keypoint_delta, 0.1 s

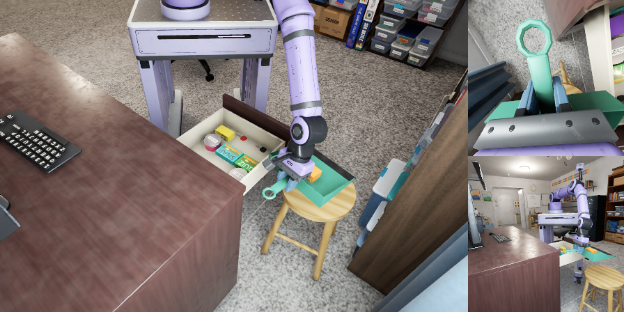R 171 703 569, -19 97 -16, -64 1 77, 26. Camera 1427, 2 72 69, 100 -2 0

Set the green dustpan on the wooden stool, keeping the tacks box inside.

R534533521483501519516500480
